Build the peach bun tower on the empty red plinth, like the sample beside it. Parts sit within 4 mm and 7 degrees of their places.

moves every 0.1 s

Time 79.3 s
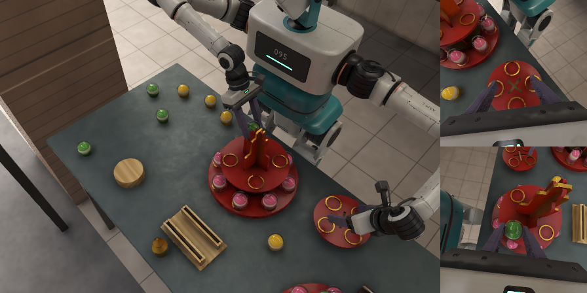C554 R530729428529591469428500430049e457644498 L595747366483585550595500532090e660682384

R508510493499501499500e505501487
R501506498e500502497
hold
hold
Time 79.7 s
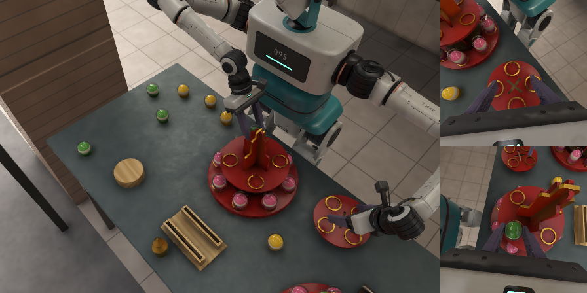C554 R531732427530590469428500431049e459645495 L595747366483585550595500532090e660682384

hold
R500504500500500499500
R500508500
R499509500
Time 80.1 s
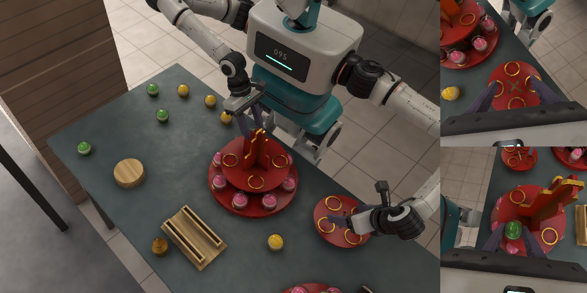C554 R531734427531590469428501431049e458646495 L595747366483585550595500532090e660682384

R500507500500500500516
hold
R500501500
hold
